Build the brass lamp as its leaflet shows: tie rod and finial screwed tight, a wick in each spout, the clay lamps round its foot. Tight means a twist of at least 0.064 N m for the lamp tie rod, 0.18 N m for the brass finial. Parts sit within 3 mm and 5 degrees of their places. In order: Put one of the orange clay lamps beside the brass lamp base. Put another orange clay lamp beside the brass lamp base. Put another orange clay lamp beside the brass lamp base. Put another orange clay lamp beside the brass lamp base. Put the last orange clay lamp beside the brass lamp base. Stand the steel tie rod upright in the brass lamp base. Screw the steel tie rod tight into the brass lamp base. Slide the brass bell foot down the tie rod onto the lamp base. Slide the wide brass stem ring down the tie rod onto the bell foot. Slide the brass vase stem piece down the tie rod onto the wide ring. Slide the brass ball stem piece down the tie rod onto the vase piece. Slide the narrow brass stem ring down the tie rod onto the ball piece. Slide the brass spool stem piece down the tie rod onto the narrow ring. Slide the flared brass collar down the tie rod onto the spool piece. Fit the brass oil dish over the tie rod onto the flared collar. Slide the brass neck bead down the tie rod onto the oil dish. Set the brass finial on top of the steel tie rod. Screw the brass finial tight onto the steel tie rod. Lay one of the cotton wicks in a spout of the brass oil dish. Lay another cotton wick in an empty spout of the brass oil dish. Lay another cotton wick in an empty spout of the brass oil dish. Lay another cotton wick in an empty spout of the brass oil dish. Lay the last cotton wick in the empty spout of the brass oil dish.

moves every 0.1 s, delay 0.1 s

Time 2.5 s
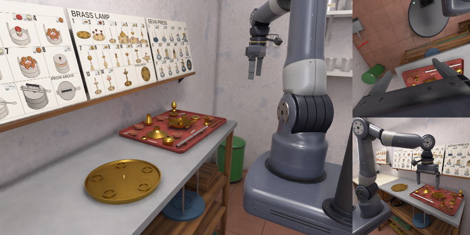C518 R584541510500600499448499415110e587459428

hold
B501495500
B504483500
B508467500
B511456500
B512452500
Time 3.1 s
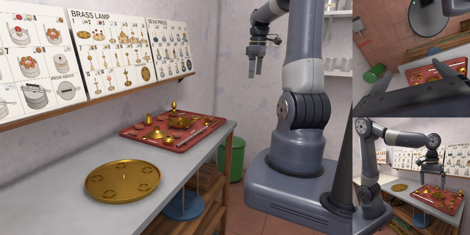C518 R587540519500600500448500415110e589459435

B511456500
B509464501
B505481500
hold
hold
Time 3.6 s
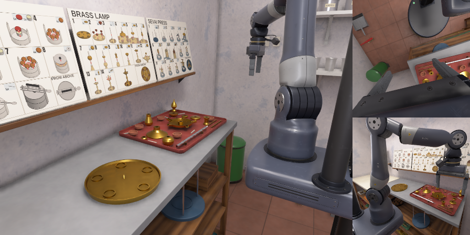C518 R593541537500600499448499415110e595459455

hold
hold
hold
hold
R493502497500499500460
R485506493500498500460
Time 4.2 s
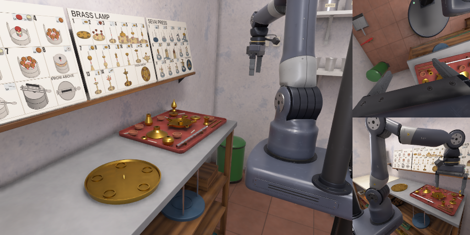C518 R592541537500600499448499415110e595459455

R472511488501498500460
R460516483500497500460
R453518480500495500466
R450520479500495500500
R449520478500495501500
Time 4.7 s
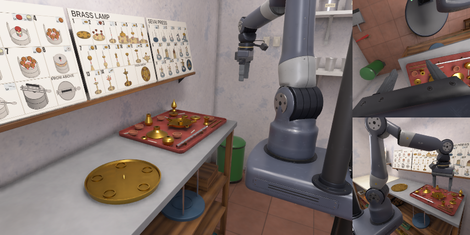C518 R576547530501600500453500412074e592458452

R448521478500495501500
R448521478500495501500
R449520478500495501500
R449520478500495501500
R449520479499495501500
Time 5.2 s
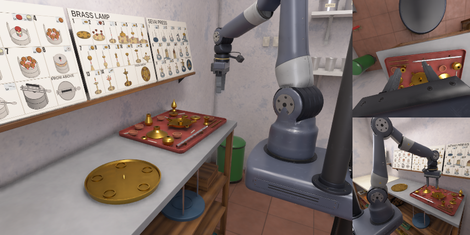C518 R545560517501600500462501407058e583459454

R448521479499495501500
R447521478500495501500
R448520478500495501500
R448520479500495501500
R452518481500495501500
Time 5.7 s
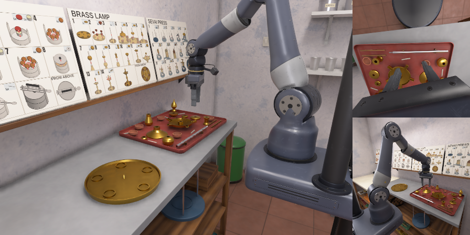C518 R516571505501600500471500404058e567465459

R457517482500496501500
R467513486500497501500
R481507492499498501500
R491503497
hold
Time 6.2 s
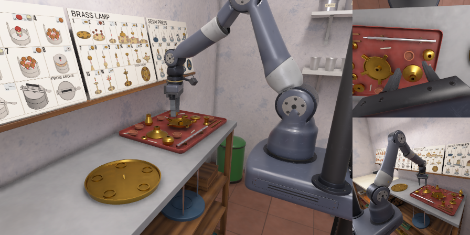C518 R498579497500600500477500403058e556469460

hold
hold
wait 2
R502499500
hold
hold
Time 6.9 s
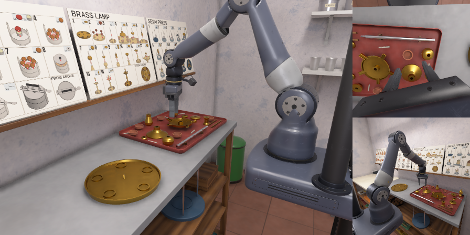C518 R498578497500600500477499403058e556469460

R501499500
hold
R501500500
R502506501
R503513502501500499500
R505524503
R507532503
R507535504
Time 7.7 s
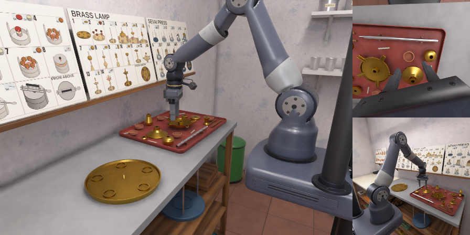C518 R500587498501600500477500403058e553472464

R506533503
R504527501
R502520500
R500515500
R501512500
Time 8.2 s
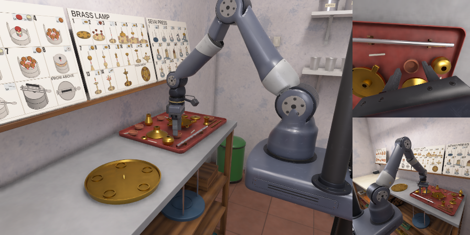C518 R502601499501600500477500403058e547477468

R500506500
R501502500
hold
R501499500500500501479
hold
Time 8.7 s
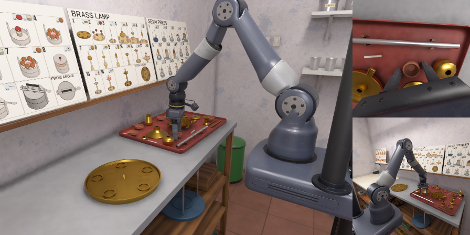C518 R502604499501600500477500403057e546479469

hold
hold
hold
hold
R501491500
R500480498500499500500
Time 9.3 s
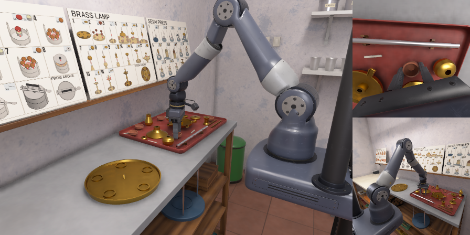C518 R502604499500600500477500403041e546479469

R497469489500496500500
R492464476500493500500
R486471460500489500500
R482483448500486499500
R480497443499484499500
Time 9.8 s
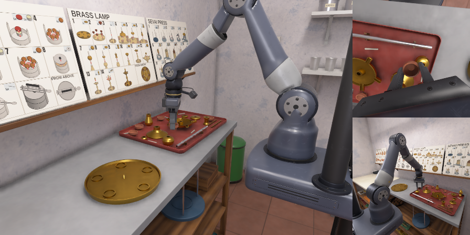C518 R496589483500600501493501400041e551471456

R478504440499483500500
R478508439499482500500
R478508441499483501500
R478509439499483501500
R479508441500483500500
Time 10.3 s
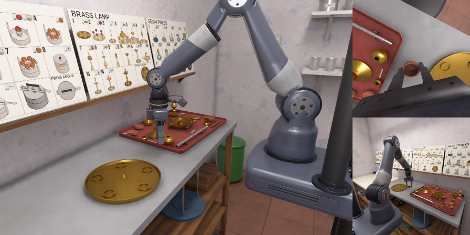C518 R485592454501600501522500403041e545472445

R479507443500483500500
R481507447499485500500
R486505462499489501500
R491503475499493501500
R497501489499497500500
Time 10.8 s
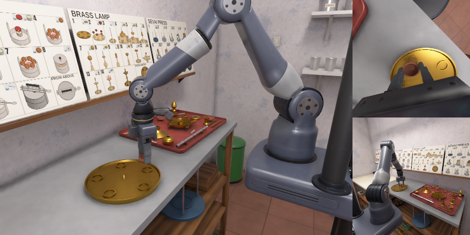C518 R474596426500600501548500412041e536478431

hold
hold
hold
hold
R503503502500500501500
R506506504
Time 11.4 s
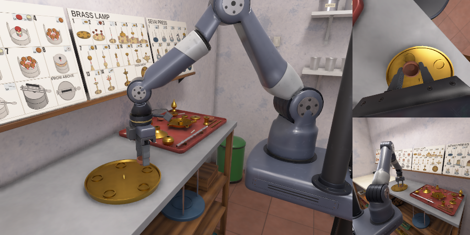C518 R474596426500600500548500412041e536479430

R507510505
R507513505
R505512503
R502508501
hold
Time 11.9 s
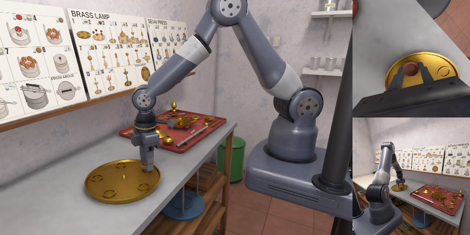C518 R477603427500600500548500412041e534480431

hold
R501500501
hold
R501500501500500500514
R501500501500500500513
hold
R501499500
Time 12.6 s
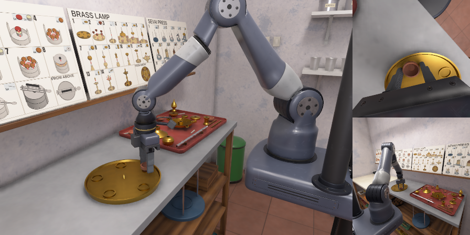C518 R477603427500600500548500412052e534481431

R501498500
R502490501
R504481504
R511471513500498500500
R519467524500495500466
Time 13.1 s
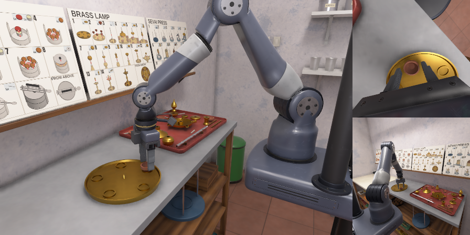C518 R477599428500600500548500412054e536478431

R528473536500493500500
R534486544500492500500
R538497549501491500500
R539504551501491500500
R539507552500490499500
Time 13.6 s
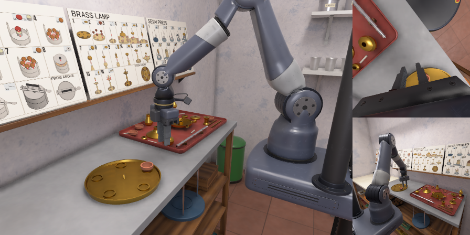C518 R492588448499600500559500419023e551468440

R538507550500490499500
R539508551501490500500
R539508551501491500500
R539507551501491500500
R539507551501491499500
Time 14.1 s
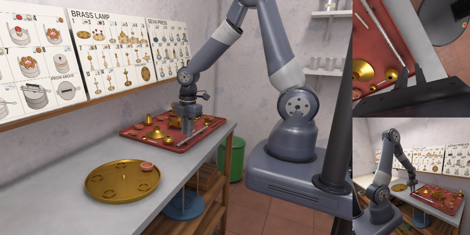C518 R513592475499600499573500432020e560466453

R537507549501491499500
R534507545501491500500
R525505534501494500500
R516503522501496499500
R507501510
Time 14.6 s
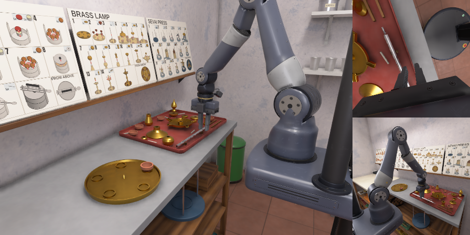C518 R532596499499600499583500444020e566467465

hold
hold
hold
R501500500
R501501500
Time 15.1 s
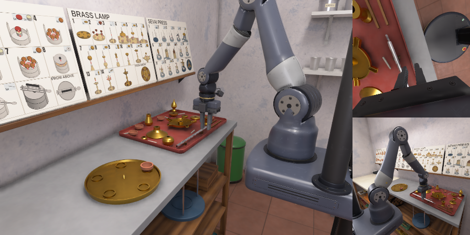C518 R533596502500600500584500445020e566467467

R501505500
R501510499
R501515499
R500517499
R500515499
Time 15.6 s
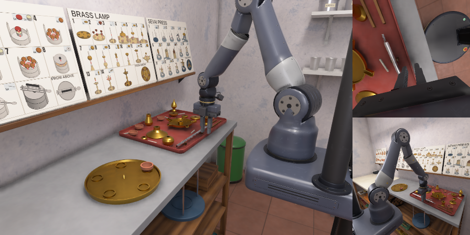C518 R534602501500600500584500445020e564469469

R501510500
R501505500
hold
hold
R500499500500500501480
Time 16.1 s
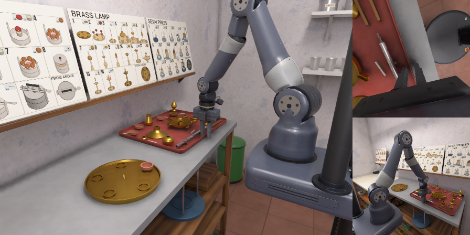C518 R534606501500600500584500445020e561472472

hold
hold
R501500500
hold
hold
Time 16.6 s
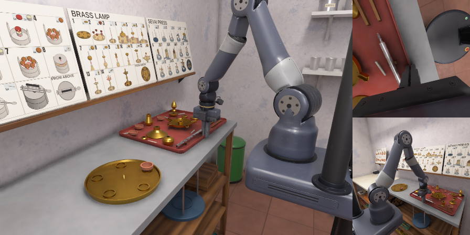C518 R534605501500600500584500445003e561472472

R502500499
R505500497
R510500495
R516500492
R518500490
R517500490
R513500492
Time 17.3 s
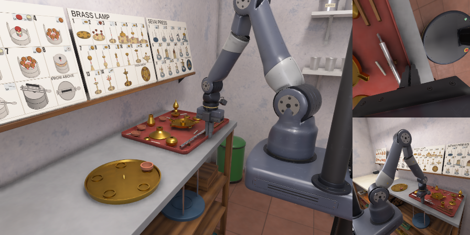C518 R538605499499600500584501446003e564470471

R509500495
hold
R504500497
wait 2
R501499500500500500500
hold
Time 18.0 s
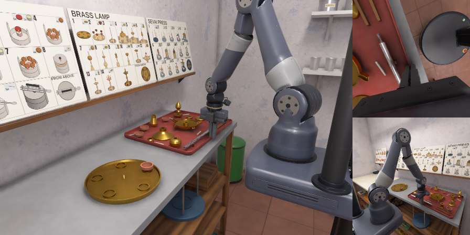C518 R541605498499600500584501446003e565469470

hold
hold
R501500500500500500500
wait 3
R501500500500500500514
R501500500500500500513
hold
